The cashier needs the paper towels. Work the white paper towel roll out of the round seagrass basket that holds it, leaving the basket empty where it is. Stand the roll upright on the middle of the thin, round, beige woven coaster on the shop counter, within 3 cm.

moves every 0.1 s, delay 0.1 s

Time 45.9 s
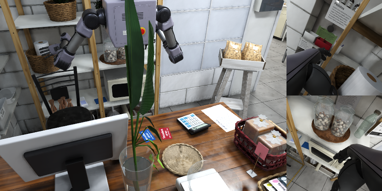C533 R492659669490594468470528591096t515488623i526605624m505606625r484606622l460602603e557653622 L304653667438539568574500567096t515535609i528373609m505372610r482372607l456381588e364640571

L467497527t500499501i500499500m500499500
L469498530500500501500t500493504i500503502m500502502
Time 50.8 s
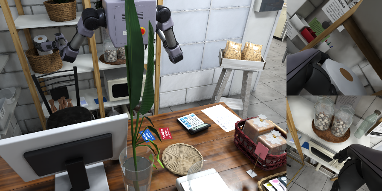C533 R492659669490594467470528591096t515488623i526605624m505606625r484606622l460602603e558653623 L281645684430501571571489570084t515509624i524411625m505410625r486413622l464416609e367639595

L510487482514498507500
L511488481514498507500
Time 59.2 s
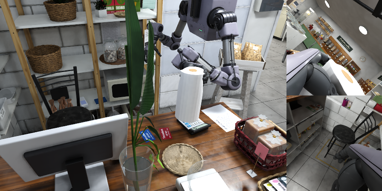C533 R516659628533594491409528469096t515488623i526605624m505606625r484606622l460602603e562653694 L554612462466499406406510534082t515508624i524411626m505410625r485410621l464415609e621649514

hold
hold
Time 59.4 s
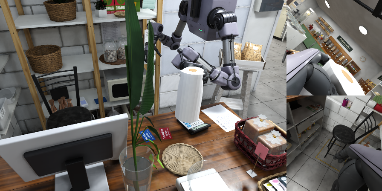C533 R516659628533594491409528469096t515488623i526605624m505606625r484606622l460602603e562653694 L554612462466499406406510534082t515508624i524411626m505410625r485410621l464415609e621649514

hold
hold
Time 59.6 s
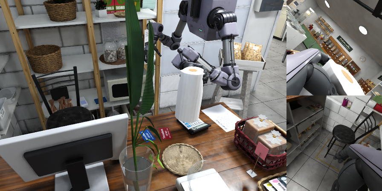C533 R516659628533594491409528469096t515488623i526605624m505606625r484606622l460602603e562653694 L554612462466499406406510534082t515508624i524411626m505410625r485410621l464415609e621649514

hold
hold
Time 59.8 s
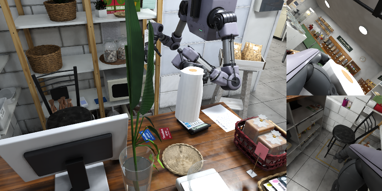C533 R516659628533594491409528469096t515488623i526605624m505606625r484606622l460602603e562653694 L554612462466499406406510534082t515508624i524411626m505410625r485410621l464415609e621649514

hold
hold
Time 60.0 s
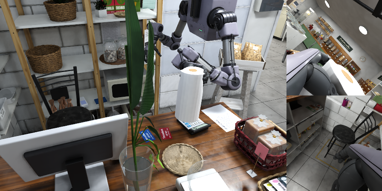C533 R516659628533594491409528469096t515488623i526605624m505606625r484606622l460602603e562653694 L554612462466499406406510534082t515508624i524411626m505410625r485410621l464415609e621649514

hold
hold
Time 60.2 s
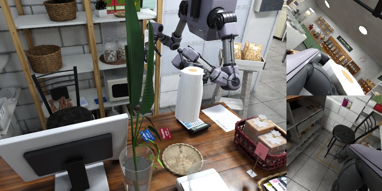C533 R516659628533594491409528469096t515488623i526605624m505606625r484606622l460602603e562653694 L554612462466499406406510534082t515508624i524411626m505410625r485410621l464415609e621649514

hold
hold
hold
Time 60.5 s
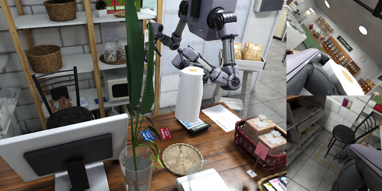C533 R516659628533594491409528469096t515488623i526605624m505606625r484606622l460602603e562653694 L554612462466499406406510534082t515508624i524411626m505410625r485410621l464415609e621649514

hold
hold
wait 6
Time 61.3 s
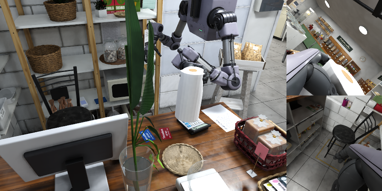C533 R516659628533594491409528469096t515488623i526605624m505606625r484606622l460602603e562653694 L554612462466499406406510534082t515508624i524411626m505410625r485410621l464415609e621649514

L496502494
L492504486499499499500
L488506475
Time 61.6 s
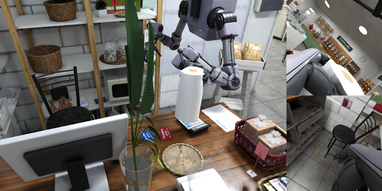C533 R516659628533594491409528469096t515488623i526605624m505606625r484606622l460602603e562653694 L554612461466499406406510534082t515508624i524411626m505410625r485410621l464415609e621649513

L486508466500498499500
L486508459501498499500
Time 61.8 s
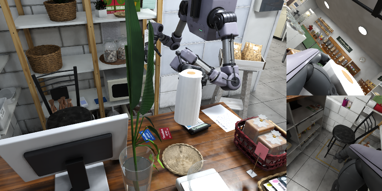C533 R516659628533594491409528469096t515488623i526605624m505606625r484606622l460602603e562653694 L551613457467498406406511533082t515508624i524411626m505410625r485410621l464415609e619647510

L487509454503498498500
L489509453504499499500
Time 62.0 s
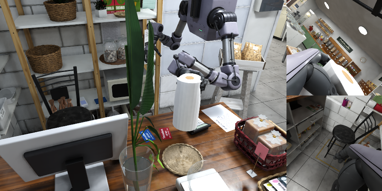C533 R516659628533594491409528469096t515488623i526605624m505606625r484606622l460602603e562653694 L548615448469498405406511531082t515508624i524411626m505410625r485410621l464415609e617644505

L491510454505499499500
L493511455505499499500
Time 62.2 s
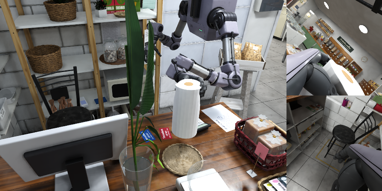C533 R516659628532594491409528469096t515488623i526605624m505606625r484606622l460602603e562653694 L546617439470501405405511530082t515508624i524411626m505410625r485410621l464415609e614639500

L494512458505499500500
L496514462505499500500
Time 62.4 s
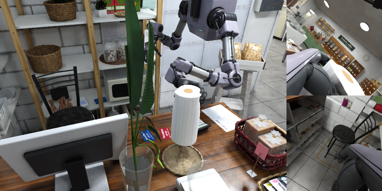C533 R516659628532594491409528469096t515488623i526605624m505606625r484606622l460602603e562653694 L544620429471504405405511530082t515508624i524411626m505410625r485410621l464415609e612636496

L497517467505500500500
L498518474504500500500
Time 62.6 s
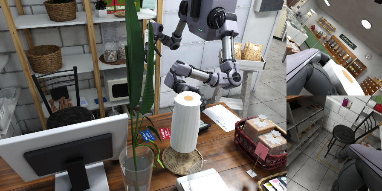C533 R516659628533594491409528469096t515488623i526605624m505606625r484606622l460602603e562653694 L543623421472507404405510529082t515508624i524411626m505410625r485410621l464415609e610634494

L498519479503500500500
L498519485503500499500
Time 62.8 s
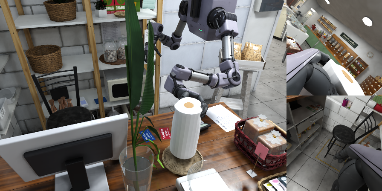C533 R516659628533594491409528469096t515488623i526605624m505606625r484606622l460602603e562653694 L543626415472510405405509529082t515508624i524411626m505410625r485410621l464415609e608633493

L499519490
L500516494502501500500
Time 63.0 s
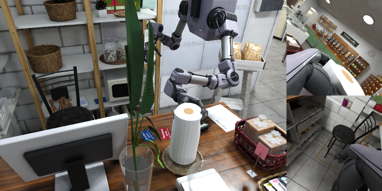C533 R516659628533594491409528469096t515488623i526605624m505606625r484606622l460602603e562653694 L542631411472512405405509529082t515508624i524411626m505410625r485410621l464415609e607633493

L500514495
L500508497
